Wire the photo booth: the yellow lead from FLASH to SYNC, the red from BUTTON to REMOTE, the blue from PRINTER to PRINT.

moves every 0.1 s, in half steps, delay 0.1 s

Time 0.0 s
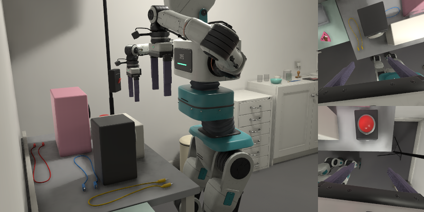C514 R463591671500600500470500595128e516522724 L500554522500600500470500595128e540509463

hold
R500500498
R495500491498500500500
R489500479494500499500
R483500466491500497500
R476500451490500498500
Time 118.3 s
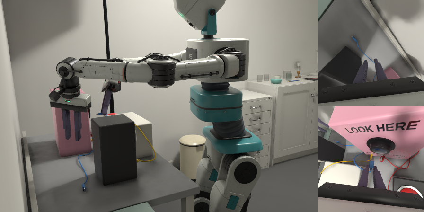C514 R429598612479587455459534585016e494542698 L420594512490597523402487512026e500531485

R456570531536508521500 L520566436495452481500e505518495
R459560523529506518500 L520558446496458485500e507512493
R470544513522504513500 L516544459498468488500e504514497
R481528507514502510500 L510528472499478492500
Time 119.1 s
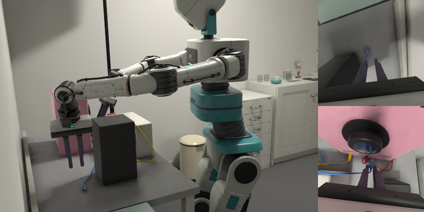C514 R418615619461591484462500593016e488545690 L425611496498598518405503470026e501538483

hold
hold
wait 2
R492510511
R486520525
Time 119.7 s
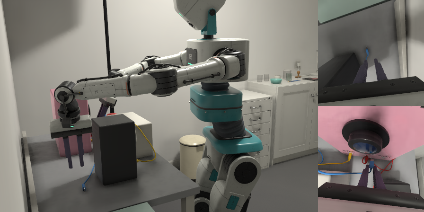C514 R418616619461591484462500593016e488545690 L425611496498598517405503470026e501538483

R481526535
R480528538
R479524532
R479520523
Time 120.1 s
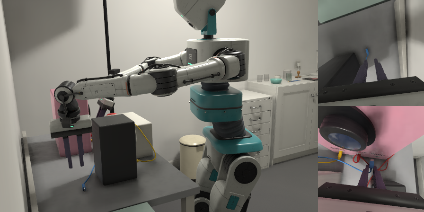C514 R414621627461591484462500593016e490547692 L425611496498598517405503470026e501538483

R482512513
R483506505
R484502499
R487500494
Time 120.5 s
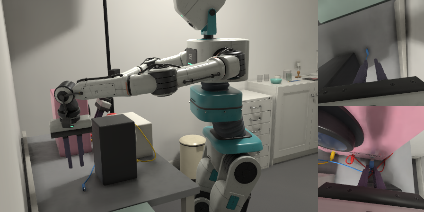C514 R410624629461591484462500593016e490548691 L425611496498598517405503470026e501538483

R489498494
R490500498
R489500496
R489500496
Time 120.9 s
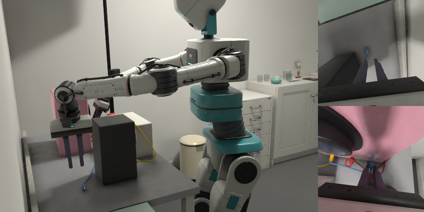C514 R408624628461591484462500593016e488548689 L425611496498598517405503470026e501538483

hold
hold
R489500496
R485500494
R483500493
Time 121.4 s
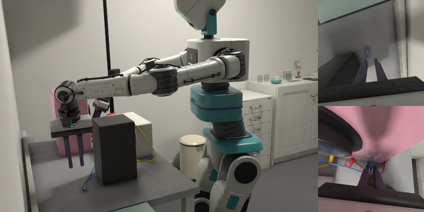C514 R408624628462591485462500593016e488548688 L425611496498598517405503470026e501538483

R481500493
hold
R485500494499500504500 L498502500
hold
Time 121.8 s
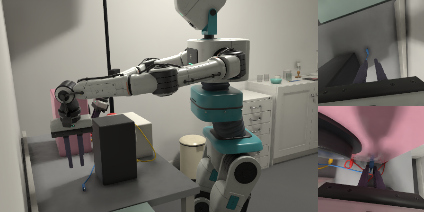C514 R407624628462591485462500593016e487548687 L425611496498598517405503470026e501538483

hold
R491500497
R498500498
R502500500
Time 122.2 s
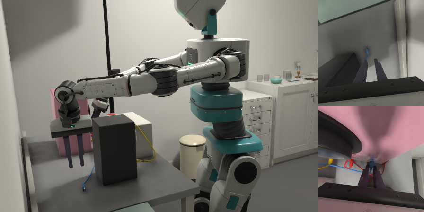C514 R407624628462591485462500593016e487548687 L425611496498598517405503470026e501538483

R506500501
hold
R506500501
hold
hold
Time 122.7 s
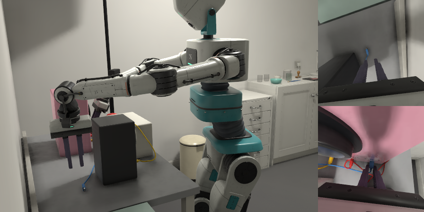C514 R407624628460590484462500593016e488549689 L425611496498598517405503470026e501538483

R504500501500500500516 L509514493502498502500
R500500500 L518530483507496505500
L524544474509496507500
R502496500 L526554470511494508500
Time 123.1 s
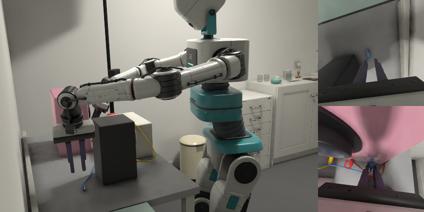C514 R407624628460590484462500593016e488549688 L427615493495598520405502468026e504539479

R509482503 L521552477509494507500
R515464506 L514544486505496505500
R525444504497500496500 L507538495
R536430494495498493500 L504534499
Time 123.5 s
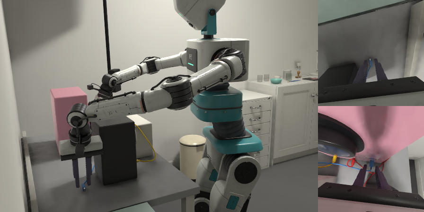C514 R409618629460590484462500593032e489547690 L431626489490596525406500465026e511545472

R542422469488496486500 L502524500
R544422443480496479500 L500512500500500500474
R545426426474494474500e486476486
R544432416471492472500
